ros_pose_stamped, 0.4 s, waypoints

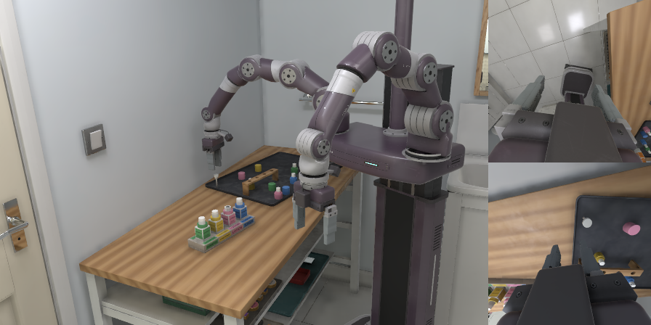R 274 -641 125, 0 0 -100, -89 -45 0, 39. L 482 172 212, 0 0 -100, 0 -100 0, 94. Base. Camera 1182 909 742, -53 -78 -32, -82 58 -5
right_pose: {position: {x: 0.2741, y: -0.6410, z: 0.1247}, orientation: {x: -0.852, y: 0.524, z: -0.001, w: 0.002}}
right_gripper: {position: 0.0394}
left_pose: {position: {x: 0.4822, y: 0.1717, z: 0.2119}, orientation: {x: -1.000, y: 0.000, z: 0.001, w: 0.001}}
left_gripper: {position: 0.0940}
base: {forward: 0.0000, left: 0.0000, turn_left: 0.000}

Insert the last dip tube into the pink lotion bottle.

right_pose: {position: {x: 0.2460, y: -0.6854, z: 0.1004}, orientation: {x: -0.821, y: 0.571, z: -0.004, w: -0.002}}
left_pose: {position: {x: 0.4824, y: 0.1719, z: 0.2118}, orientation: {x: -1.000, y: 0.000, z: 0.001, w: 0.001}}
base: {forward: 0.0000, left: 0.0001, turn_left: 0.000}
